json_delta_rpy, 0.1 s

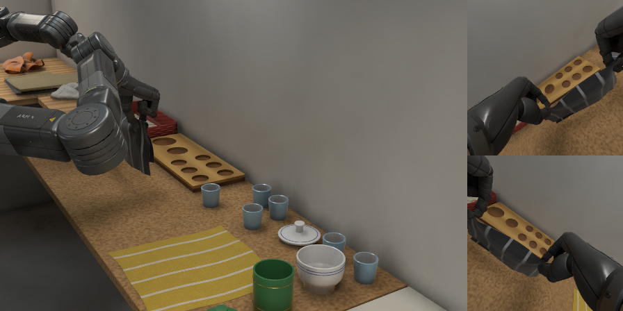R 439 -296 175, 8 9 -99, 98 -20 7, 0, tips 15 34 124, 17 47 124, 6 45 63, -10 43 56, -22 42 51. L 486 -128 188, 2 -12 -99, -93 37 -6, 0, tips 12 -39 124, 18 -51 124, 6 -45 63, -10 -43 56, -22 -42 51. Base. Camera -380 -1375 602, 68 65 -35, 69 -72 0

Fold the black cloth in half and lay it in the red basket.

{"right": {"position": {"x": 7.0, "y": 12.5, "z": 1.9}, "rotation": {"roll": -0.2, "pitch": -0.2, "yaw": 0.1}}, "left": {"position": {"x": 7.6, "y": 12.8, "z": 1.9}, "rotation": {"roll": 0.0, "pitch": -0.8, "yaw": -0.1}}}
